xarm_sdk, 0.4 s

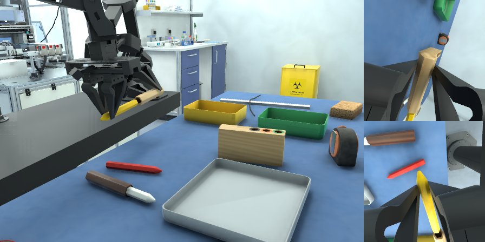R 365 -154 960, 5 6 -100, -100 4 -5, 13. L 369 25 965, 88 -2 -47, 47 -7 88, 22. Camera 731 -636 1123, -39 87 -30, 92 40 -2
right.set_servo_cartesian([364.8, -154.1, 960.3, -177.0, 3.7, -92.1])
right.set_gripper_position(173)
left.set_servo_cartesian([369.4, 25.2, 965.4, 118.1, -2.9, 87.2])
left.set_gripper_position(279)

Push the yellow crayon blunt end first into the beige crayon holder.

right.set_servo_cartesian([363.0, -138.1, 961.4, -176.8, 2.9, -92.9])
right.set_gripper_position(44)
left.set_servo_cartesian([369.4, 25.1, 965.6, 118.1, -2.9, 87.3])
left.set_gripper_position(150)
